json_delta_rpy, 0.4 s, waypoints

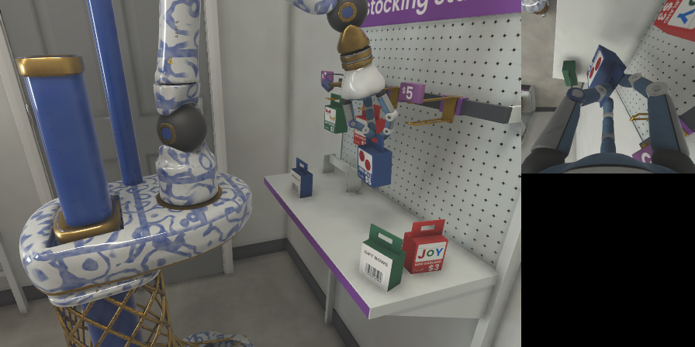R 425 -212 279, 31 -7 -95, 91 -27 32, 20, tips 0 -1 144, 23 12 147, -23 13 146. Base. Camera -79 -716 461, 39 84 -38, 90 -43 -2

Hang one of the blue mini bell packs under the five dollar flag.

{"arm": {"position": {"x": 7.5, "y": -40.3, "z": 38.2}, "rotation": {"roll": -1.1, "pitch": 0.1, "yaw": 7.5}, "grip": 0.12, "thumb": {"thumb_x": 0.0, "thumb_y": 5.8, "thumb_z": -3.5}, "index": {"index_x": -1.9, "index_y": -5.9, "index_z": -1.7}, "middle": {"middle_x": 1.8, "middle_y": -5.7, "middle_z": -1.7}}}
